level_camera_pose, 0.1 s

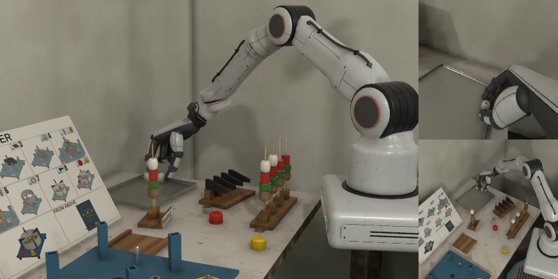R -151 490 1760, -16 94 -31, -89 0 46, 24, tips 21 43 177, 33 89 178, 9 89 178, -14 57 93, -31 55 85. Base. Camera 522, 0 21 98, 100 0 0
R462623690484594469411500546024t500500500i500500500m500500500r500500500l500500500 B500500500

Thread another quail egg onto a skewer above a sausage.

R462623690484594470411500546018t500505500i500495500m500497500
